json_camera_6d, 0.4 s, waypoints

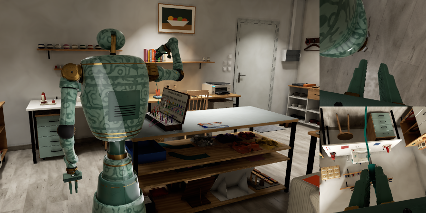R -20 -418 2105, -60 39 70, -71 13 -69, 10. L -544 538 1593, 8 100 3, -89 8 -44, 20. Base. Camera 1404, 1 -98 -20
{"right": {"position": [-0.020, -0.418, 2.105], "rotation": [0.359, 0.912, -0.198, -0.714, 0.132, -0.688], "gripper": 0.010}, "left": {"position": [-0.544, 0.538, 1.593], "rotation": [0.442, -0.007, -0.897, -0.894, 0.080, -0.441], "gripper": 0.020}, "base": [0.000, 0.000, 0.000]}

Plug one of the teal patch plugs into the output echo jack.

{"right": {"position": [-0.020, -0.419, 2.105], "rotation": [0.360, 0.912, -0.199, -0.714, 0.132, -0.687], "gripper": 0.000}, "left": {"position": [-0.544, 0.538, 1.592], "rotation": [0.441, 0.007, -0.897, -0.894, 0.086, -0.439], "gripper": 0.020}, "base": [-0.019, -0.021, 0.037]}
